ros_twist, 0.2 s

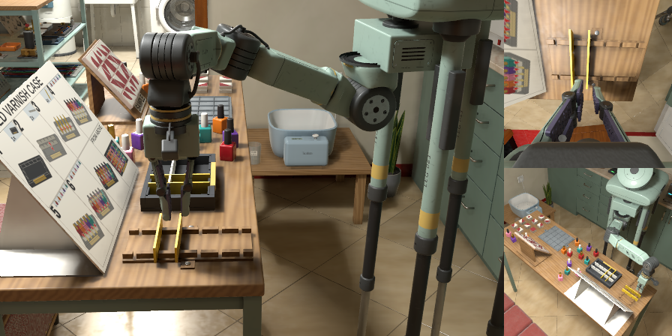R 708 376 105, -1 -1 -100, -99 15 1, 16. Base. Camera 790 1277 562, -21 -89 -40, -97 22 1

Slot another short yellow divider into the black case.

twist: {linear: {x: 0.005, y: 0.018, z: -0.054}, angular: {x: 0.03, y: 0.01, z: -0.08}}
gripper: {position: 0.016}
cmd_vel: {linear: {x: 0.000, y: 0.000}, angular: {z: 0.00}}
